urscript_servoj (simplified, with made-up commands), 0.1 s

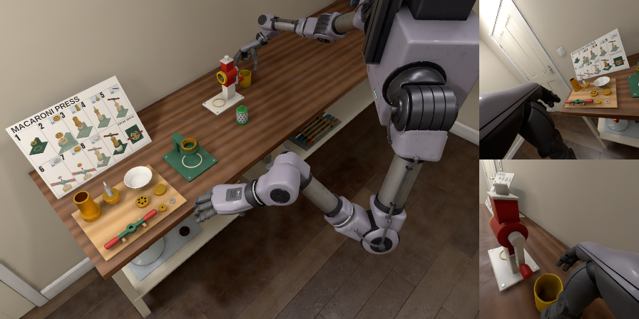R joints 21 50 46 86 -57 -29, 482 -627 908, 8 42 -91, 98 -18 0, 78, tips 15 0 124, 25 93 126, 5 93 126, -11 40 66, -27 38 59. L joints -2 16 135 12 -78 14, 471 296 1083, 28 -8 -96, -96 -2 -28, 96, tips 15 12 123, 26 -105 124, 5 -106 125, -16 -106 122, -40 -102 103. Torso joints 641. Base. Camera 350 791 1854, 8 -65 -75, -100 -9 -3
right: servoj([0.3661, 0.8670, 0.8082, 1.5045, -0.9951, -0.4985])
right: rq_move(48)
right: set_thumb([0.015, 0.000, 0.124])
right: set_index([0.025, 0.093, 0.126])
right: set_middle([0.005, 0.093, 0.126])
right: set_ring([-0.011, 0.040, 0.066])
right: set_little([-0.027, 0.038, 0.059])
left: servoj([-0.0320, 0.2736, 2.3478, 0.2076, -1.3596, 0.2515])
left: rq_move(0)
left: set_thumb([0.015, 0.012, 0.123])
left: set_index([0.026, -0.105, 0.124])
left: set_middle([0.005, -0.106, 0.125])
left: set_ring([-0.016, -0.106, 0.122])
left: set_little([-0.040, -0.102, 0.103])
set_torso([0.641])
set_base([0.000, 0.000, 0.0000])

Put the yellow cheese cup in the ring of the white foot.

right: servoj([0.4072, 0.8288, 0.7296, 1.4879, -0.9833, -0.5554])
right: set_index([0.025, 0.092, 0.126])
right: set_ring([-0.012, 0.040, 0.066])
left: servoj([-0.0313, 0.2721, 2.3475, 0.2070, -1.3601, 0.2505])
set_base([0.000, 0.000, -0.0001])
